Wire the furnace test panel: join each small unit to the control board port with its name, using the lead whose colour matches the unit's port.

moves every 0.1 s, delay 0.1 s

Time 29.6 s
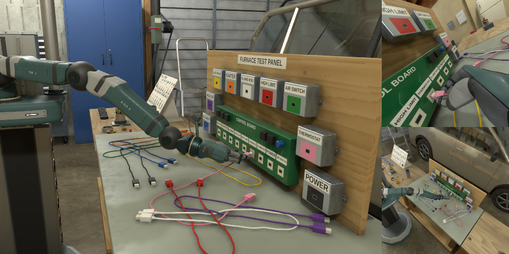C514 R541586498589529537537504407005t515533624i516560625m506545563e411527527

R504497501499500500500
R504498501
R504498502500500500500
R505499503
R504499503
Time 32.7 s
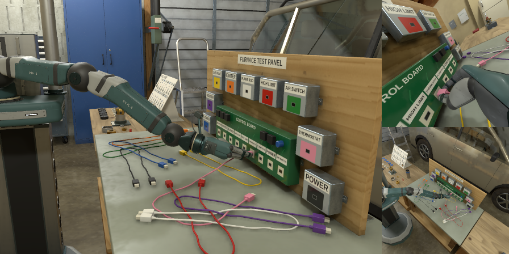C514 R543584502588529538539504408001t514540622i515566626m507545563e411529528

R509501508
R509500509
R509500512
R509501514500498500500
R509502514
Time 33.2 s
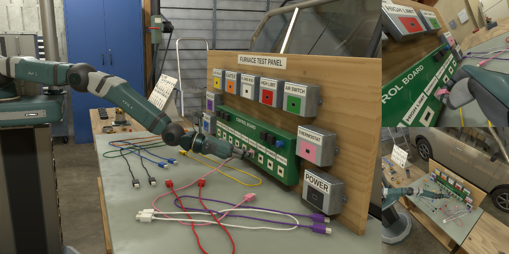C514 R543584502588529538539504408001t514539622i515565626m507545563e411528528

R509503513
R507503510
R504502506500499500500
R502501504500500500500
R501501502
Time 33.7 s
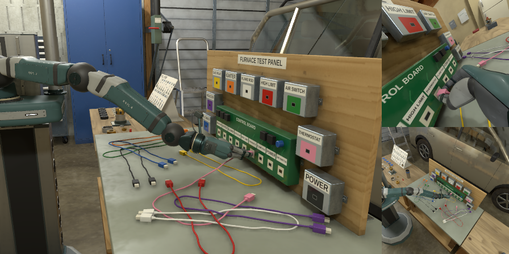C514 R543584502588529538539504408001t514539622i515565626m507545563e411528528

R501501502
hold
R501500502
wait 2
Rt506535480i509456476
Rt504526488i507463483m500500502
R498497501500500500500t502505498i503485495m500499507
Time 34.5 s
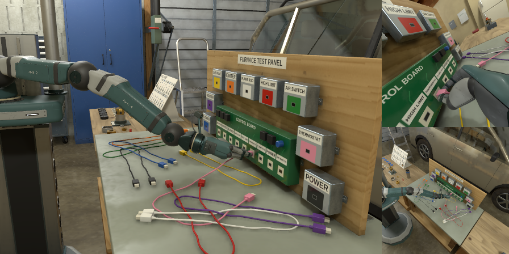C514 R543584501588529538538504408001t515538623i515564626m507545563e411527528

R494493501t500490501i500502499m500500507
R486486501t500488501i499505499m500499509
R478480501i499503499
R477481502500501500500t500491501i500505500
R481487502t500496500i500503500m499500502
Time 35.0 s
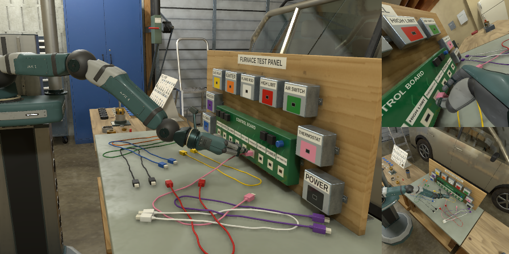C514 R536578501588529537538504407014t515526624i515568625m507543573e410511527

R489492502
Rm500500501
R500500501
hold
Ri500499500
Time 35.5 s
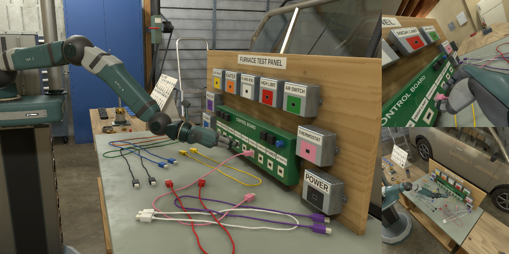C514 R533576501588529537537504407018t515523624i515571625m506543574e409507527

hold
R496500499
R490500497500501500500
R480499493499501501500
R471499489497502502500
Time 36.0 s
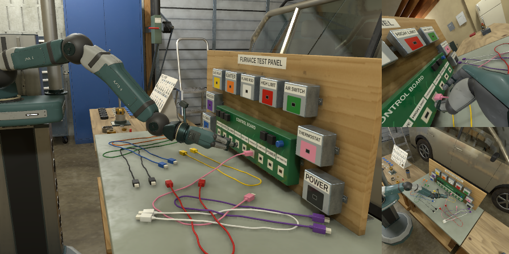C514 R528576500589530536536503407018t515523624i515570625m507543575e408503527

R467499484492501507500
R468499480485499513500
R475499477477495521500
R485500475471489527500
R492500474468484531500
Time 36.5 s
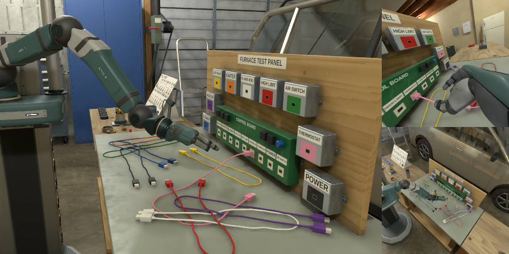C514 R514576490577557527541488410018t515523624i515570625m507543575e402492523

R495500473468480533500
R495501473470477533500
R494504473472474533500
R494508475475473531500
R494511478479473527500
